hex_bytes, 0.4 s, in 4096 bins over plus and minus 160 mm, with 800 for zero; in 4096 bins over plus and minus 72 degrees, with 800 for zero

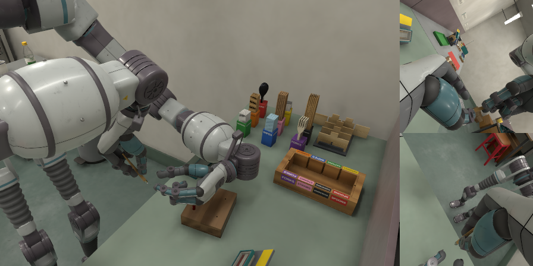R -157 496 539, 32 95 7, -95 31 9, 0, tips 22 46 152, 25 68 155, 9 56 78. L -95 534 535, -100 -7 4, 4 -7 100, 10, tips 22 -36 153, 23 -79 155, 9 -54 92. Camera 706, 0 58 81, 100 0 0

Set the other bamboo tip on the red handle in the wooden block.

7CA75881D7D784B980FFF80080080080080080080080080080A8487DF82B7F4803EA5800800800800800800800800800
